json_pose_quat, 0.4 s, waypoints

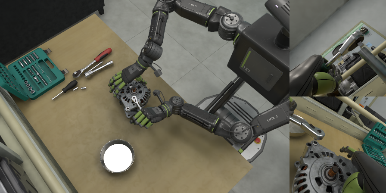R 496 -357 847, 14 8 -99, 95 -31 11, 96, tips 8 -29 114, 35 131 108, -2 138 114, -29 136 103, -39 123 84. L 620 -189 899, 94 -5 -34, -33 10 -94, 0, tips 26 -67 106, 21 -44 62, 5 -40 64, -10 -36 59, -18 -33 50. Camera 855 181 1968, -30 -37 -88, -76 65 -1
{"right": {"position": [0.496, -0.357, 0.847], "rotation": [0.009, 0.805, 0.588, 0.079], "gripper": 0.096, "thumb": [0.008, -0.029, 0.114], "index": [0.035, 0.131, 0.108], "middle": [-0.002, 0.138, 0.114], "ring": [-0.029, 0.136, 0.103], "little": [-0.039, 0.123, 0.084]}, "left": {"position": [0.620, -0.189, 0.899], "rotation": [0.412, -0.539, 0.616, -0.401], "gripper": 0.000, "thumb": [0.026, -0.067, 0.106], "index": [0.021, -0.044, 0.062], "middle": [0.005, -0.040, 0.064], "ring": [-0.010, -0.036, 0.059], "little": [-0.018, -0.033, 0.050]}}

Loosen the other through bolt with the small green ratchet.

{"right": {"position": [0.498, -0.355, 0.851], "rotation": [0.013, 0.806, 0.586, 0.082], "thumb": [0.007, -0.028, 0.114], "index": [0.034, 0.132, 0.106], "middle": [-0.002, 0.140, 0.113], "ring": [-0.029, 0.134, 0.104]}, "left": {"position": [0.623, -0.184, 0.900], "rotation": [0.405, -0.532, 0.624, -0.404], "thumb": [0.027, -0.084, 0.091], "index": [0.020, -0.040, 0.061], "middle": [0.005, -0.040, 0.063], "ring": [-0.012, -0.038, 0.057], "little": [-0.016, -0.036, 0.049]}}
